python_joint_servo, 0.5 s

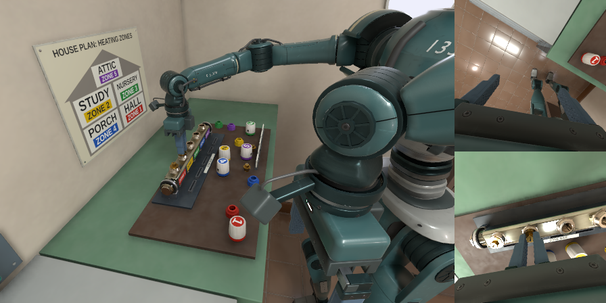R joints 81 28 -90 61 -95 83 -132, 587 -212 116, 0 1 -100, -27 -96 -1, 12. L joints -33 130 28 123 -67 64 -131, 368 270 236, 0 0 -100, 0 -100 0, 110. Torso joints 492. Base. Camera 488 437 520, -6 -84 -54, -100 7 0
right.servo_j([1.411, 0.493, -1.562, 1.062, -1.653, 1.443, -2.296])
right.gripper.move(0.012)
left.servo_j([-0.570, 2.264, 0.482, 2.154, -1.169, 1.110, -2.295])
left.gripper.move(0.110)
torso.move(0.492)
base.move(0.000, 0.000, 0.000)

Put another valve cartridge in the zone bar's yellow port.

right.servo_j([1.396, 0.484, -1.567, 1.043, -1.656, 1.429, -2.305])
right.gripper.move(0.000)
left.servo_j([-0.575, 2.268, 0.486, 2.146, -1.163, 1.112, -2.299])
torso.move(0.491)
